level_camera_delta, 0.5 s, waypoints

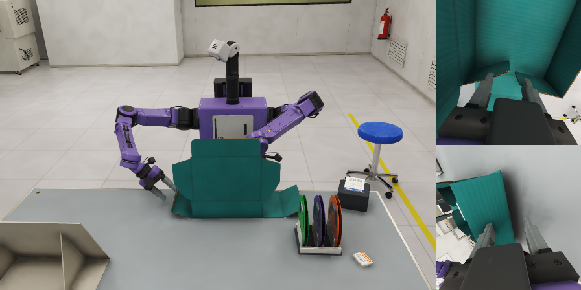R -234 880 1427, 68 73 -3, -73 68 3, 57. L 131 855 1404, 0 100 3, 4 -3 100, 56. Base. Camera 1744, -1 42 91, 100 3 0

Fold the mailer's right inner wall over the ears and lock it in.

R563468496499500477507 L500504500501500500499 B500500500
